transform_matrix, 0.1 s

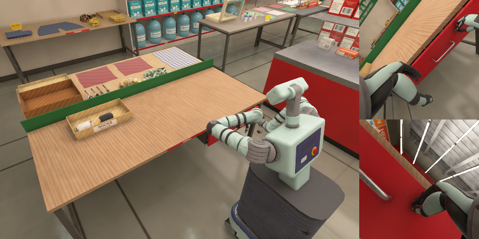R 576 -322 669, 84 10 -54, 54 6 84, 0, tips 12 33 104, 18 40 105, 4 39 104. L 422 -55 796, -10 0 -100, -100 1 10, 48, tips 13 -9 104, 17 -70 105, 4 -69 106. Base. Camera -219 959 1814, 62 -45 -64, -59 -81 0
right matrix: -0.115 0.538 0.835 0.576 0.993 0.060 0.098 -0.322 0.003 0.841 -0.541 0.669; gripper: 0.000; thumb: 0.012 0.033 0.104; index: 0.018 0.040 0.105; middle: 0.004 0.039 0.104
left matrix: -0.008 -0.995 -0.099 0.422 -1.000 0.008 0.000 -0.055 0.001 0.099 -0.995 0.796; gripper: 0.048; thumb: 0.013 -0.009 0.104; index: 0.017 -0.070 0.105; middle: 0.004 -0.069 0.106
base: 0.000 0.000 0.000

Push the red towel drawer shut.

right matrix: -0.116 0.539 0.834 0.581 0.993 0.061 0.099 -0.322 0.002 0.840 -0.543 0.668; thumb: 0.012 0.036 0.104; index: 0.019 0.041 0.105; middle: 0.004 0.040 0.105
left index: 0.018 -0.069 0.106; middle: 0.004 -0.070 0.106
